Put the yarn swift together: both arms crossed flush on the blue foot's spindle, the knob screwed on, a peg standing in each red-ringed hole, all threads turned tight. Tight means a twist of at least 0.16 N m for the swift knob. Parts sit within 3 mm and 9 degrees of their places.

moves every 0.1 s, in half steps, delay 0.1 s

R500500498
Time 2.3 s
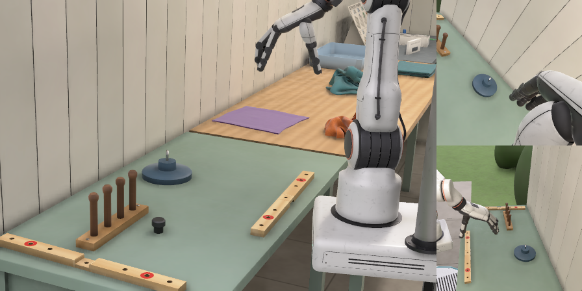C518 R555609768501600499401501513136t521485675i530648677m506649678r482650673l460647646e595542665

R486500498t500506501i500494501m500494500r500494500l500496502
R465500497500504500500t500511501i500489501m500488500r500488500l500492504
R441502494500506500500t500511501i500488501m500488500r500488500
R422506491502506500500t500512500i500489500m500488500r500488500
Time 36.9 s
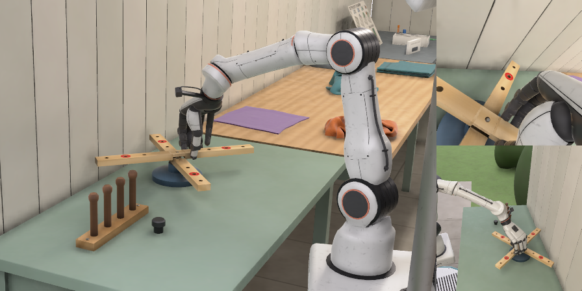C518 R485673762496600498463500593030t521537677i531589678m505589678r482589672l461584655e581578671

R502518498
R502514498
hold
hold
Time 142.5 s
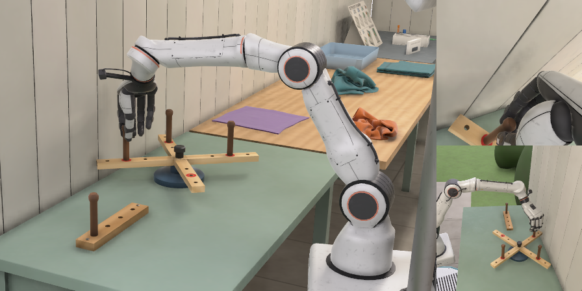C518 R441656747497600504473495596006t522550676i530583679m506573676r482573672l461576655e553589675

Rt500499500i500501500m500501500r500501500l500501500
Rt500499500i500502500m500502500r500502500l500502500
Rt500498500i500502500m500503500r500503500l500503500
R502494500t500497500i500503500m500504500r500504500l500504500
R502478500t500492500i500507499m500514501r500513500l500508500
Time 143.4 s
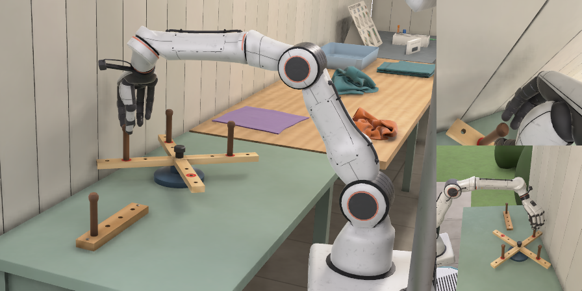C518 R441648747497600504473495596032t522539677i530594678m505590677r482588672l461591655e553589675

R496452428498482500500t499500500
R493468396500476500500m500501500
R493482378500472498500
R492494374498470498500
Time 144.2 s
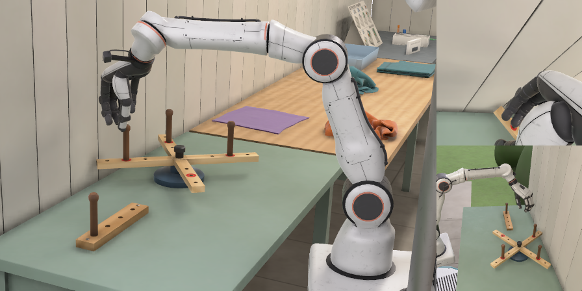C518 R437637705497600503441496581034t521538677i530594678m505594678r482595672l461597655e565581663

R492514374496470499500
R492518374496468499500
R493522376496468499500
R493528376496470499500
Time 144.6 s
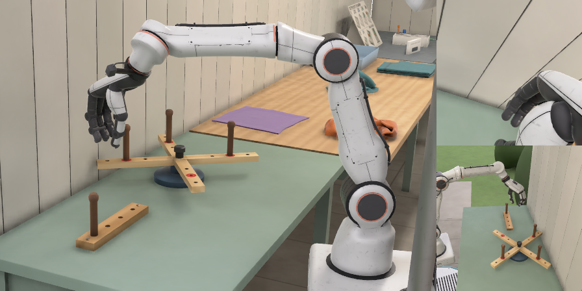C518 R436640681498600502426498567034t521538677i530594678m505594678r482595672l461597655e569580659

R493532380498470498500
R493538392498474498500
R493544408496478501500
R496552442496486501500
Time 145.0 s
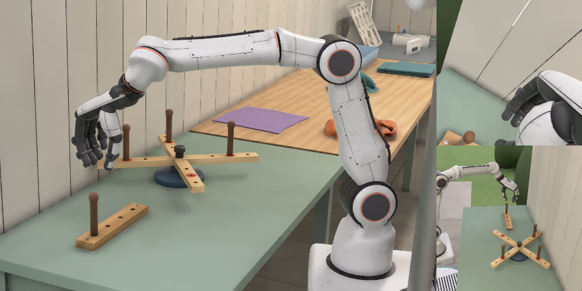C518 R434647651500600501412499547034t521538677i530594678m505594678r482595672l461597655e568580655

R501558476
R501558496496498501500
R500554502
R500546502
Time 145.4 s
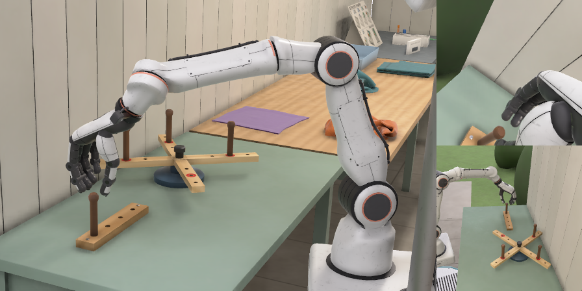C518 R433659643500600500409500541034t521538677i530594678m505594678r482595672l461597655e567581653

R502538502
R502520502
R502506502
hold
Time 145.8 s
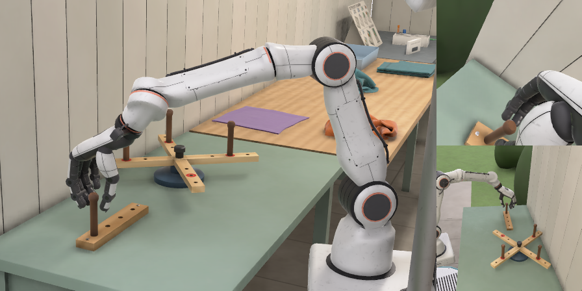C518 R433668643500600499409500541034t521538677i530594678m505594678r482595672l461597655e565582653

hold
hold
hold
R503496504
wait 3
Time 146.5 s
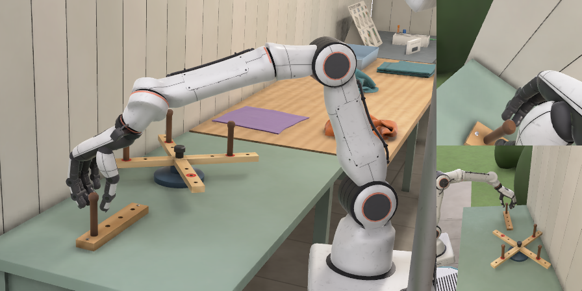C518 R433668643500600499409500541034t521538677i530594678m505594678r482595672l461597655e565581653

Rt500505500i500495500m500496500r500496500l500494500
hold
Rt500505500i500495500m500495500r500496500l500494500
Rt500504500i500495500m500495500r500496500l500494500
Rt500504500i500495500m500495500r500496500l500494500
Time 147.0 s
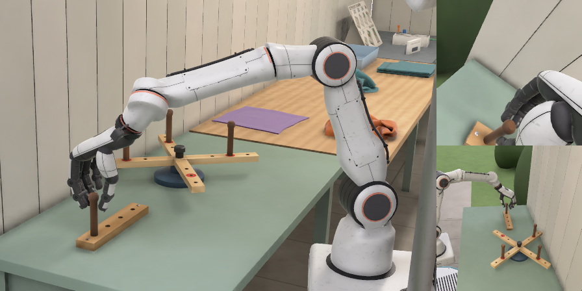C518 R433668643500600499409500541025t521543677i530589678m505590678r482591672l461592655e565581653

Rt500504500i500495500m500495500r500496500l501494500
Rt500504500i500495500m500495500r500496500l501494500
Rt500504500i500495500m500495500r500496500l500494500
Rt500499500i500499500m500495500r500496500l500494500
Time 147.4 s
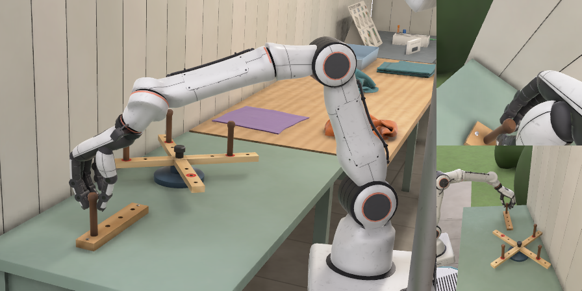C518 R433668643500600499409500541015t521547677i530584678m505584678r482586672l461584655e565581653

Rt500499500m500495500r500496500l500495500
Rm500495500r500496500
Rm500495500r500496500
Rt500505499i500497499m500500499r500494500
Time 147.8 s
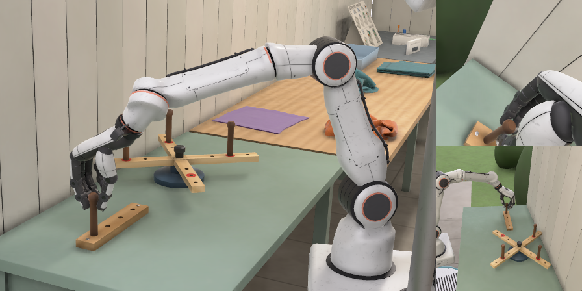C518 R433668643500600499409500541013t521547677i530583678m505578678r482581672l461578655e565581653

Rt501510497i500494498m500500499l500501500
Rt502515496i499492498m500500499
Rt502515496i499491497m500498499
R502486502i499490496l500499500
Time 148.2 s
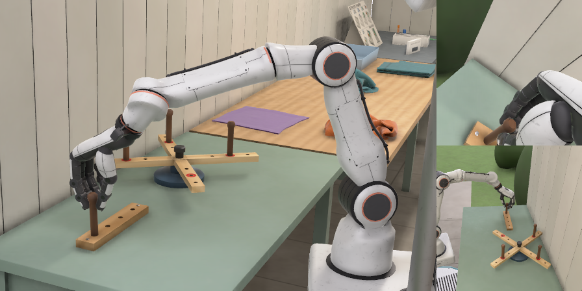C518 R433668643500600499409500541008t521550676i530583678m505576677r482575672l461578655e565581653

R502468502i499488496m500498499r500499500
R507448505
R512438512
R525438533500498500500
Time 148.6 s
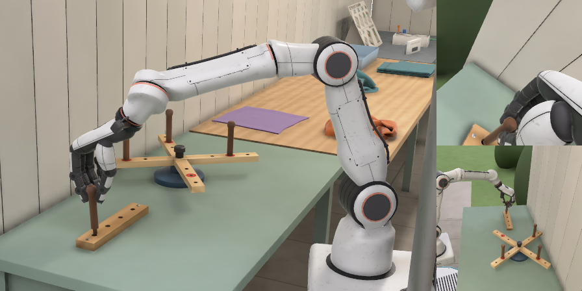C518 R433662644500600499409500541006t520552676i530584679m505574676r482574672l461577655e567581653

R545446560500496502500
R562456584500494502500
R572460595500494502500
R572466599500494500500
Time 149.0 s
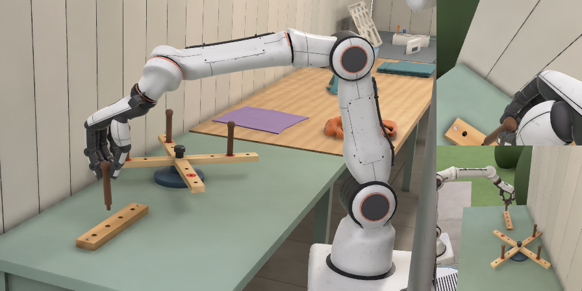C518 R441651655498600500408499538005t520552676i530584679m505573676r482574672l461577655e578578657

R572470599500494500500
R572474599500494502500
R575478601502494502500
R575482601502494500500
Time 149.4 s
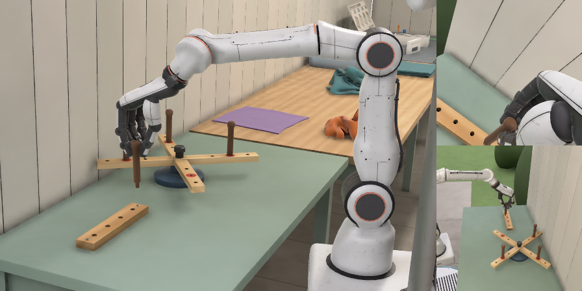C518 R457644677496600499406497534005t520552676i529584679m505573676r482574672l461577655e595576659

R575484601502494500500
R572490599500494500500
R573494601502494500500
R568502595502494500500
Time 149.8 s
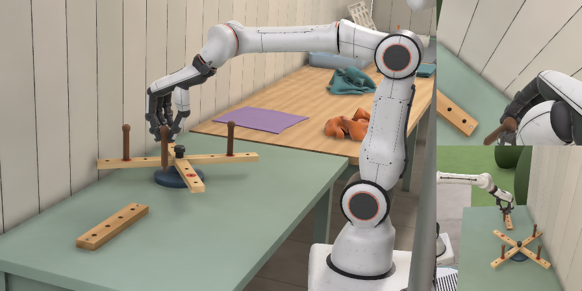C518 R471641695495600499405495529005t520552676i529584679m505573676r482574672l461577655e605576655

R560508582502494500500
R548516566
R532522544502498498500
R517520524
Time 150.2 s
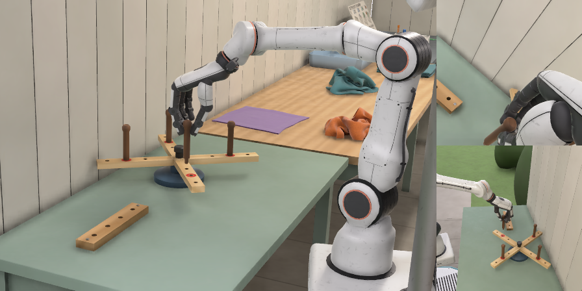C518 R486642716493600499403494525005t520552676i529584679m505573676r482574672l461577655e606577651

R505512509t503511497i500487496
hold
hold
hold
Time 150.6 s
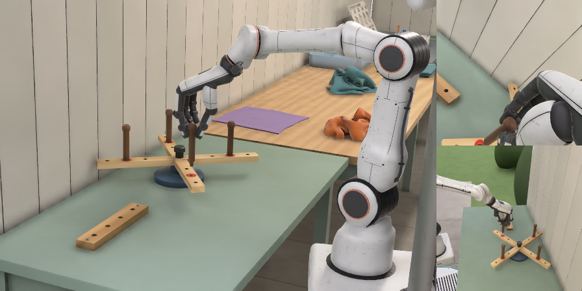C518 R488645719494600499403494524005t520551676i530583679m505573676r482574672l461577655e605577651

R502498500
R502500500
R500512498
R500524498
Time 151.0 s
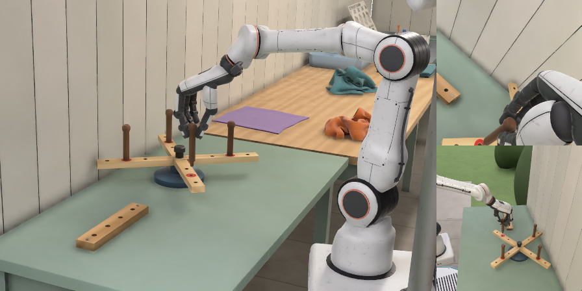C518 R488646719494600500403495524006t520551676i531583679m505573676r482574672l461577655e605577651

R500526498
R500524500
R500522500
R502522500
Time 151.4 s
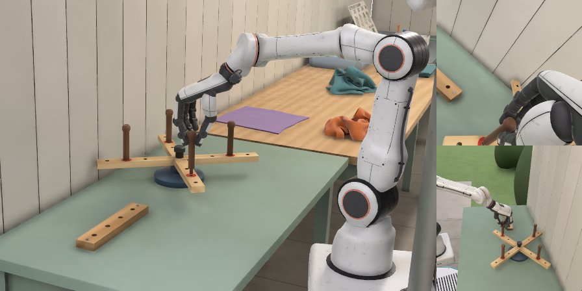C518 R488651719495600499403495524006t520551676i531583679m505573676r482574672l461577655e604577651

R502520500
R500518500t504512497i498487496
R500510500
hold
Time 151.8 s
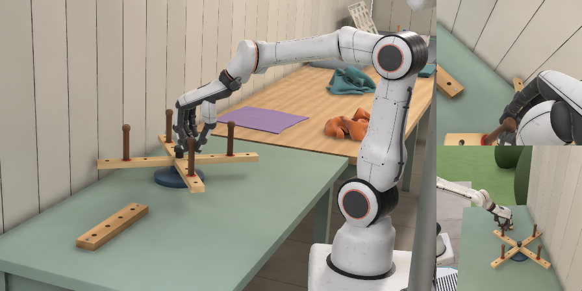C518 R488656719495600499403495524006t521551676i530583679m505573676r482574672l461577655e604576652

hold
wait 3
R500500500
R500502498
hold
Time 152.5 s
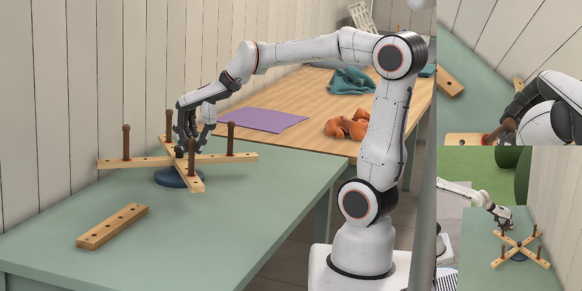C518 R488656719494600499403495524006t521551676i530583679m505573676r482574672l461577655e604576652

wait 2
Rt502506498i500493498
Rt500501500i500499500
Rt500499500i500501500m500501500r500501500l500501500
Rt500498500i500502500m500502500r500502500l500502500
Ri500502499m500503500r500503500l500503500
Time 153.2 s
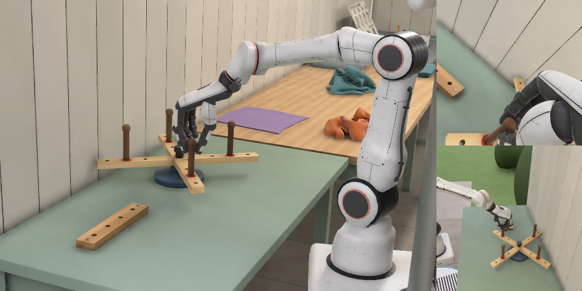C518 R488656719494600499403495524007t521550677i530584679m505573676r482574672l461577655e604576652

R500496500t500497500i500503500m500504500r500504500l500504500
R500482500t501493500i500507499m500513501r500513500l501509500
R500466500t501488500i500511500m500514501r501511499l498517500
R502450500t501486500i500512499m500514501r500517500l500514500
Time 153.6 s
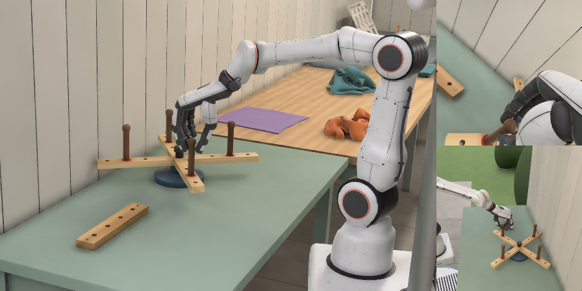C518 R488655719494600500403495524016t521546677i530588679m505579676r482580672l461582655e604577652

R502440500t500491500m500513501r500512500l501511500
R503432492t500496500m500510501r499511501l501509500
R505430481i500501500
R513430460
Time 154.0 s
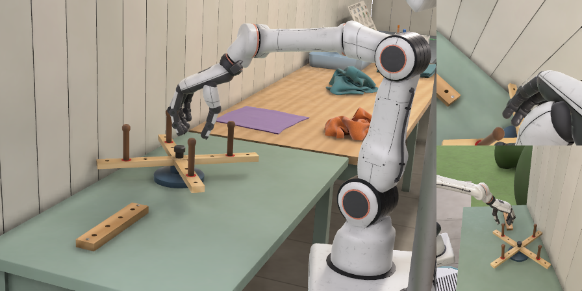C518 R488643718494600500403494524044t521533677i530600678m505598677r482598672l462599655e606577651

R518436445
R518444443
R515456451
R511468462
